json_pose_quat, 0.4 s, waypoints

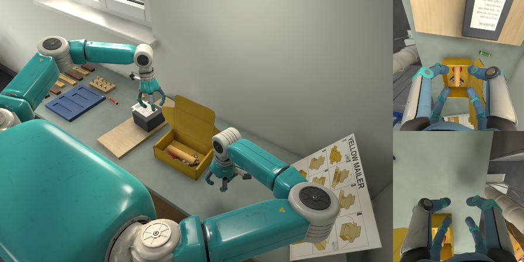R 401 -233 954, 0 0 -100, -70 72 -1, 43, tips 0 -29 123, 28 0 123, 0 28 123, -28 0 123. L 517 169 1037, -3 -11 -99, 70 71 -10, 50, tips 0 32 123, 32 0 123, 0 -32 123, -32 0 123. Base. Camera -54 -404 1699, 59 36 -72, 55 -83 3
{"right": {"position": [0.401, -0.233, 0.954], "rotation": [0.001, -0.375, 0.927, -0.002], "gripper": 0.043, "thumb": [0.000, -0.029, 0.123], "index": [0.028, 0.000, 0.123], "middle": [0.000, 0.028, 0.123], "ring": [-0.028, 0.000, 0.123]}, "left": {"position": [0.517, 0.169, 1.037], "rotation": [0.006, 0.379, 0.924, -0.055], "gripper": 0.050, "thumb": [0.000, 0.032, 0.123], "index": [0.032, 0.000, 0.123], "middle": [0.000, -0.032, 0.123], "ring": [-0.032, 0.000, 0.123]}, "base": [0.000, 0.000, 0.000]}

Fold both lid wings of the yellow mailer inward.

{"right": {"position": [0.441, -0.210, 0.981], "rotation": [0.017, -0.517, 0.856, 0.012], "thumb": [0.000, -0.029, 0.124], "index": [0.029, 0.000, 0.124], "middle": [0.000, 0.029, 0.123], "ring": [-0.029, 0.000, 0.123]}, "left": {"position": [0.530, 0.168, 1.035], "rotation": [0.004, 0.378, 0.924, -0.063], "gripper": 0.038, "thumb": [0.000, 0.024, 0.121], "index": [0.023, 0.000, 0.121], "middle": [0.000, -0.023, 0.121], "ring": [-0.023, 0.000, 0.121]}, "base": [0.000, 0.000, 0.001]}
